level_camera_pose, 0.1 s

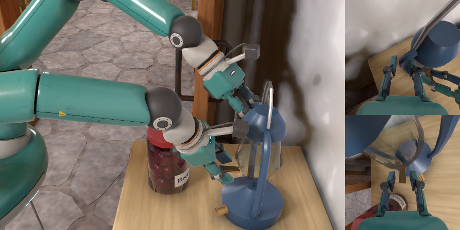R 111 502 588, 55 79 28, -4 36 -93, 36. L 182 419 649, 66 67 -34, -53 9 -84, 27. Camera 610, 0 53 84, 100 -1 0
R528625397555579528496536407036 L546605412566567466447509416027

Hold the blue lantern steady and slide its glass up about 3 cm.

R527624397 L544603413
